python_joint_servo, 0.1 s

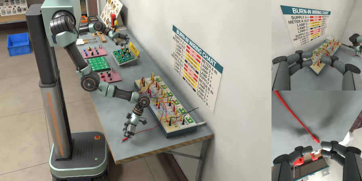R joints 18 15 56 -9 -101 76, 374 -450 33, -48 -33 -81, 18 -94 28, 18, tips 0 -19 130, 12 17 131, -12 17 131. L joints -33 19 139 47 -39 58, 419 145 324, 78 -54 -32, -57 -82 0, 18, tips 0 18 129, 12 -17 130, -12 -17 130. Torso joints 870. Base. Camera 350 -1610 1197, 6 81 -59, 100 -8 0
right.servo_j([0.314, 0.261, 0.972, -0.164, -1.771, 1.324])
right.gripper.move(0.018)
right.move_thumb(0.000, -0.019, 0.130)
right.move_index(0.012, 0.017, 0.131)
right.move_middle(-0.012, 0.017, 0.131)
left.servo_j([-0.571, 0.337, 2.433, 0.825, -0.674, 1.017])
left.gripper.move(0.018)
left.move_thumb(0.000, 0.018, 0.129)
left.move_index(0.012, -0.017, 0.130)
left.move_middle(-0.012, -0.017, 0.130)
torso.move(0.870)
base.move(0.000, 0.000, 0.000)

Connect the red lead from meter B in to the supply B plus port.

right.servo_j([0.322, 0.257, 0.949, -0.168, -1.756, 1.327])
right.move_thumb(0.000, -0.018, 0.130)
left.servo_j([-0.569, 0.337, 2.432, 0.826, -0.675, 1.018])
